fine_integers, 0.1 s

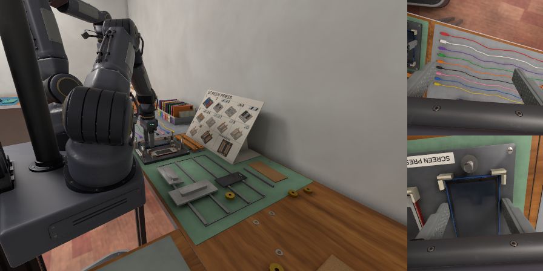R 373 194 31, -1 0 -100, 18 98 0, 74. L 321 482 364, 0 0 -100, 0 100 0, 110. Base. Camera -60 -624 408, 66 66 -35, 72 -69 4
37339,19388,3143,-2865,-31207,-60,7445,32064,48184,36449,3,-31397,21,11000,0,0,0

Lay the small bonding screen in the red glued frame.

37317,19308,4061,-2861,-31219,-79,7445,32055,48199,36442,2,-31407,5,11000,1,1,0
